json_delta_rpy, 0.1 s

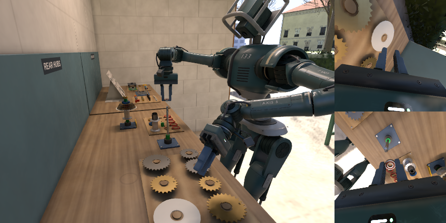R 469 -47 227, 0 0 -100, 95 -31 0, 24. L 484 421 130, 66 38 -64, 56 32 77, 18. Base. Camera 682 866 453, -22 -93 -30, -97 24 -2

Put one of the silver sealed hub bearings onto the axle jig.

{"right": {"position": {"x": 0.6, "y": 7.0, "z": 3.8}, "grip": 0.00}}
